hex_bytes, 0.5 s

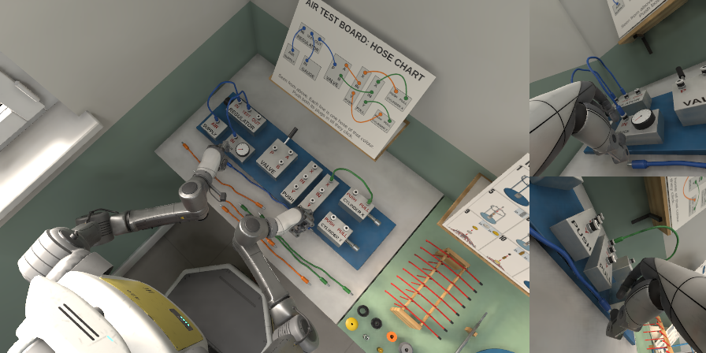R 51 1274 228, 55 80 -23, 71 -31 64, 10, tips 17 32 122, 18 69 123, 6 47 80, -11 43 72. L -227 1234 482, 21 87 45, -20 49 -85, 12, tips 16 -31 123, 18 -71 124, 6 -47 80, -11 -43 71. Base. Camera 2036, -7 95 31, 100 7 0

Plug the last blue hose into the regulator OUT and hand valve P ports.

8917FE8DF7F38067E7E7A800800800800800800800800800800800800800800800800800800E31800800800800800800800800800800800800800800800
